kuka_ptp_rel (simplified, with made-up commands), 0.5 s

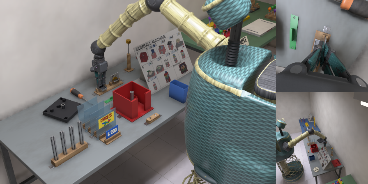R joints 119 5 10 77 -16 -43 -69, 889 -191 60, -1 0 -100, 99 -16 -1, 2. Torso joints 596. Base. Camera -340 1161 1191, 48 -68 -55, -82 -58 0

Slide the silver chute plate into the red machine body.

PTP_REL {A1 9.67, A2 0.45, A3 0.36, A4 7.69, A5 0.23, A6 -2.19, A7 1.12}
GRIP(0.1)
